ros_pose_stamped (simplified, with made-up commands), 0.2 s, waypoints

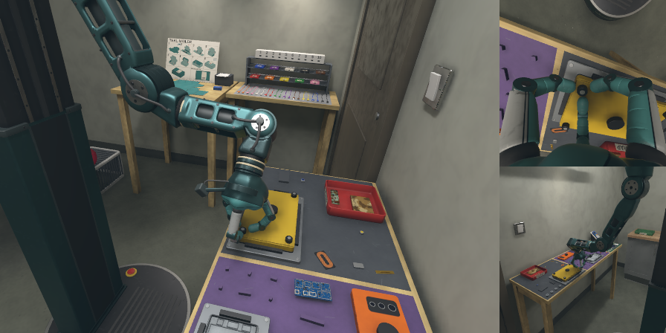R 475 -92 870, -1 0 -100, 18 98 0, 25, tips 0 -21 136, 18 11 136, -18 10 136. Base. Camera 559 -566 1305, -14 87 -48, 98 19 6
pose: {position: {x: 0.4746, y: -0.0916, z: 0.8704}, orientation: {x: -0.088, y: -0.996, z: -0.002, w: 0.003}}
gripper: {position: 0.0253}
thumb: {thumb_x: 0.0000, thumb_y: -0.0210, thumb_z: 0.1362}
index: {index_x: 0.0185, index_y: 0.0107, index_z: 0.1363}
middle: {middle_x: -0.0178, middle_y: 0.0102, middle_z: 0.1361}
base: {forward: 0.0000, left: 0.0000, turn_left: 0.000}

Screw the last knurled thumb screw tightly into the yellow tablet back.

pose: {position: {x: 0.4737, y: -0.0916, z: 0.8693}, orientation: {x: 0.155, y: -0.988, z: -0.002, w: 0.000}}
gripper: {position: 0.0255}
thumb: {thumb_x: 0.0000, thumb_y: -0.0209, thumb_z: 0.1362}
index: {index_x: 0.0190, index_y: 0.0111, index_z: 0.1363}
middle: {middle_x: -0.0179, middle_y: 0.0102, middle_z: 0.1360}
